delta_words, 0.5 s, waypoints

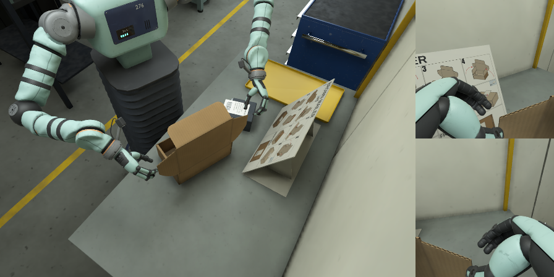R -173 728 412, 64 71 29, 40 1 -92, 29, tips 12 19 104, 18 60 105, 3 61 105. L 164 731 652, -48 71 -52, -73 0 68, 30, tips 13 -18 104, 17 -61 105, 3 -61 105. Base. Camera 1773, 0 81 58, 100 -1 0

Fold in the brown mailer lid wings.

R right 0 tipaway 0 open 1t500500500 L left 1 down 2 near 2 tipaway 0 close 1t501501500i500501500m500500500 B500500500
